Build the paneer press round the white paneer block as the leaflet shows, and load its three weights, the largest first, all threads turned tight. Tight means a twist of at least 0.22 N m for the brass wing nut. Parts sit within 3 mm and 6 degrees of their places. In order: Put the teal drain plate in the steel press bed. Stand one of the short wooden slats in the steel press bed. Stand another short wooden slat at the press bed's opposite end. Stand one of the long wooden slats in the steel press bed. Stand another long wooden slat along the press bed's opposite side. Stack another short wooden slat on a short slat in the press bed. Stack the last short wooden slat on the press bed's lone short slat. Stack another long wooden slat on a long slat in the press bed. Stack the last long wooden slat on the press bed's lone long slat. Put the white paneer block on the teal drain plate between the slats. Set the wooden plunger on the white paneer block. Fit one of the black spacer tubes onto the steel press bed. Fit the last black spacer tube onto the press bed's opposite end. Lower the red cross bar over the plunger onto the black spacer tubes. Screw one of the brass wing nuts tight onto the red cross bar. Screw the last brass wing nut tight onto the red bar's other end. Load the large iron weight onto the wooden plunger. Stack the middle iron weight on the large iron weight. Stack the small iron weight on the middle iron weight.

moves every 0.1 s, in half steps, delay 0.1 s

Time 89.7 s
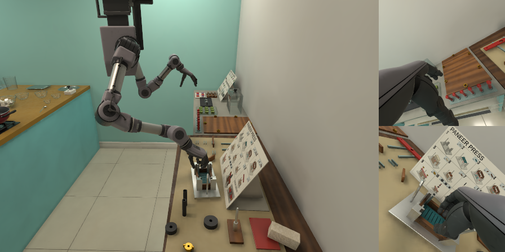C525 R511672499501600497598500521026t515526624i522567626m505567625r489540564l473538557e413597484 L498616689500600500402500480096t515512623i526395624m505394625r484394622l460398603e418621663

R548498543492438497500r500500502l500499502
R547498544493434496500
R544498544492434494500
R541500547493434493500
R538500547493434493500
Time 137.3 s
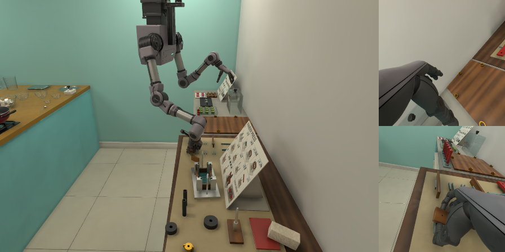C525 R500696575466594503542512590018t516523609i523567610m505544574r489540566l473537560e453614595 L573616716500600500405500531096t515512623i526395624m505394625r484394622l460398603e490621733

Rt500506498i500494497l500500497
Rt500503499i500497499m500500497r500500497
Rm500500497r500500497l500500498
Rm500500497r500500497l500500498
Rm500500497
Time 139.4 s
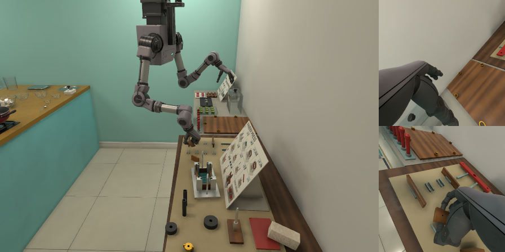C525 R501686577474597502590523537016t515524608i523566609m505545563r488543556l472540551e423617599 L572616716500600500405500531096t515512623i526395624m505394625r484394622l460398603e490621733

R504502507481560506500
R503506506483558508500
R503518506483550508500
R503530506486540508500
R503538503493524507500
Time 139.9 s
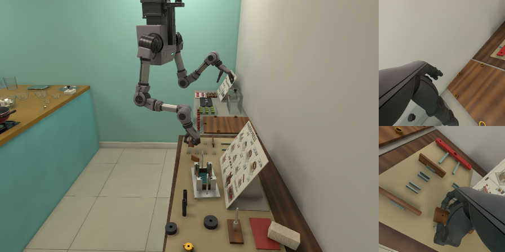C525 R501689579469595502593531482016t515525608i523566610m505545563r488543556l472540551e423621617 L573616716500600500405500531096t515512623i526395624m505394625r484394622l460398603e490621733

R503538500497508503500
R500526500t502504499i500494498r500500499
Rt502502499i500496498
Ri500497499m500499502r500499501l500499501
Rr500499503l500499502
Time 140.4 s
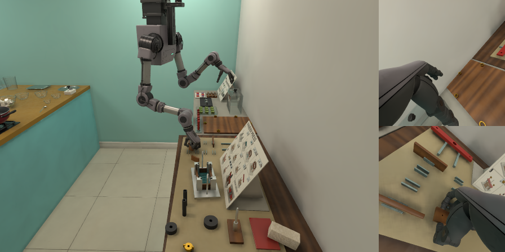C525 R501695579468595502592532479016t516524608i523566610m505545563r488543556l472540551e426622619 L573616716500600500405500531096t515512623i526395624m505394625r484394622l460398603e490621733

Rt500502499m500499503
R500502500497500503500i500496498
R501504501496502504500
R504506502496502504500
R504508502496502504500
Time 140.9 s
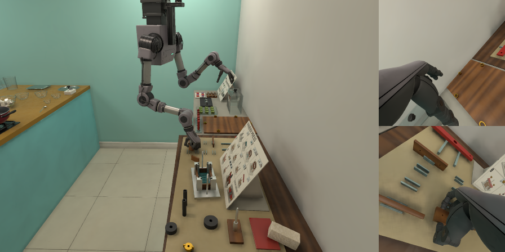C525 R502695579466594500591534477016t516524608i523567609m505544566r488542558l472539553e427622621 L573616716500600500405500531096t515512623i526395624m505394625r484394622l460398603e490621733

R501508501
R500510500
hold
Rr500500501l500500501
Rt501503499
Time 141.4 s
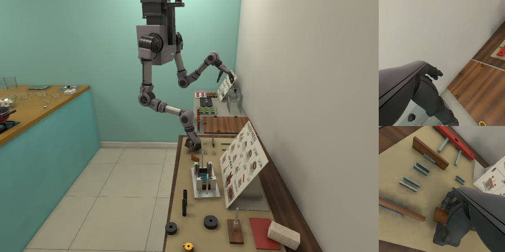C525 R502696579465594499591533476016t516524609i523566609m505544566r488542559l472539553e428622621 L573616716500600500405500531096t515512623i526395624m505394625r484394622l460398603e490620733

Rt501504499i500496499m500500499r500500499l500500499
Ri500497499l500500499
Rt500501500i500499500r500500499
Rt500499500i500501500m500500501r500500501l500500501
Rm500500501
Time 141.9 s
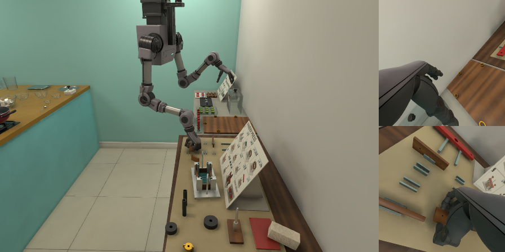C525 R502696579465594499591533476017t516523609i523566609m505544566r488542558l472539553e428622621 L573616716500600500405500531096t515512623i526395624m505394625r484394622l460398603e490621733

Rt500499499i500502500
R497504500t500499499
Rt500497500i500505501
Rt500493501i501511501m500500502r500499502l500499502
Rt500492501i501514502m500500505r500499504l500499504
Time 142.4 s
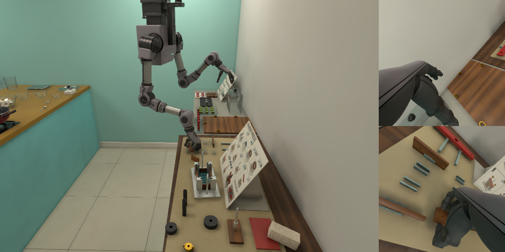C525 R502697579465594499591534476022t516519609i523567608m505544567r488542560l473539554e428622621 L573616716500600500405500531096t515512623i526395624m505394625r484394622l460398603e490621733

Rt500497499i501515502m500500506r500499505l500499504
Rt500501499i501514502m500500505r500499504l500499503
Ri501513502r500499503l500499502
Ri501512503
Ri501512503m500500501
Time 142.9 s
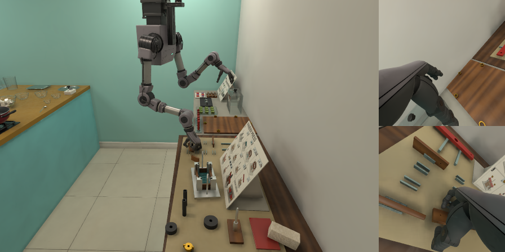C525 R501696579466594499591533476028t516516609i523575608m505544574r489540566l473537559e428622621 L572616716500600500405500531096t515512623i526395624m505394625r484394622l460398603e490620733

Ri501512503
Ri501513503
R503504500
R501494501499502499500
R501484501500502494500i501513504
R497478500500500486500
R496472498501500477500i500497500
R494472500501500475500i499490498
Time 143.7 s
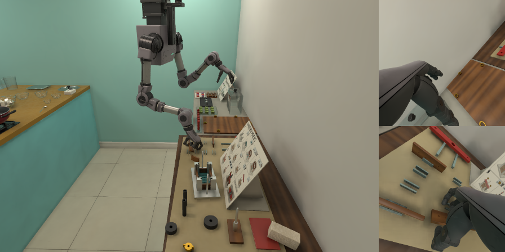C525 R502693579473596499594526476034t516516609i525588612m505544574r489540566l473537559e421621621 L573616716500600500405500531096t515512623i526395624m505394625r484394622l460398603e490621733

R494472500501500475500i499490498
R494472500502500473500
R494474500501500475500
R497480500501500480500
R499488501500500486500
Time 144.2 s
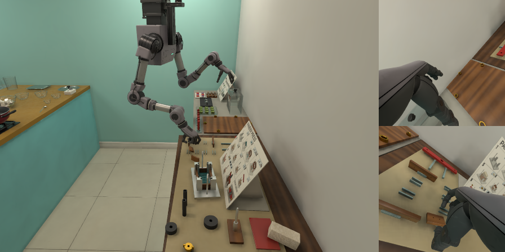C525 R501686579494600500597506476029t516516609i524577610m505544574r489540566l473537559e410618619 L572616716500600500405500531096t515512623i526395624m505394625r484394622l460398603e490621733

R499494499500500492500
hold
R500500500
hold
hold
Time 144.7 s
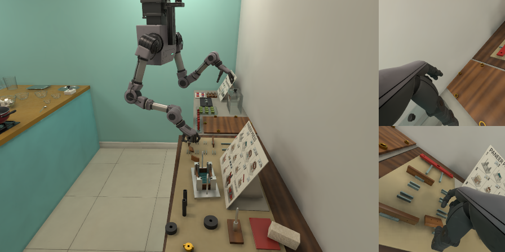C525 R501684579500600500597500476029t516516609i524577610m505544574r489540566l473537559e407617618 L573616716500600500405500531096t515512623i526395624m505394625r484394622l460398603e490621733

hold
R501500501500490500500t500499500
R503500506500480500500
R503498509500470500500
R503498509500464500500
R503498509500466500500
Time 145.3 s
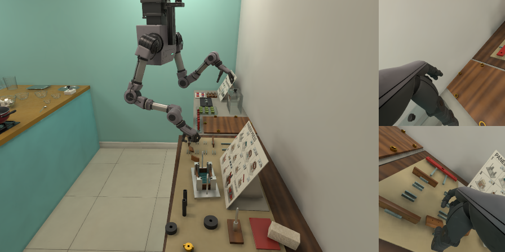C525 R502685581500600500599500488030t516515609i524577610m505544574r489540566l473537559e407616615 L573616716500600500405500531096t515512623i526395624m505394625r484394622l460398603e490621733

R501498504500474500500
hold
R500500500503496500500
hold
R500500500500500500500
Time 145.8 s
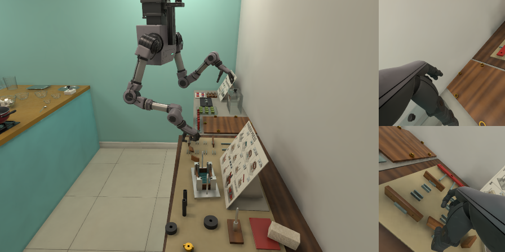C525 R502684582501600500600499507030t516515609i524577610m505544574r489540566l473537559e407615610 L573616716500600500405500531096t515512623i526395624m505394625r484394622l460398603e490621733

hold
hold
Ri500501500
Rt500498503i500504505m500500504
Rt500492511i501512513m500504522
Rt499482515i502521514m500526543
